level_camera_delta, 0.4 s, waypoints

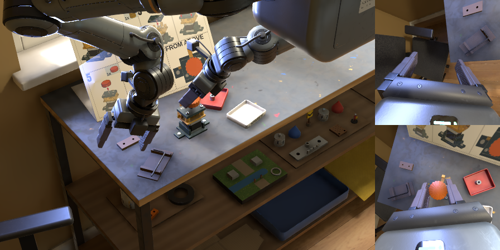R -15 1035 1307, -50 83 27, 47 0 88, 43. L -172 985 1077, -40 91 8, 89 37 27, 94. Base. Camera 1148, -1 66 76, 100 2 0

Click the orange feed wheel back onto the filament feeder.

R500504500500500500475 B500500500
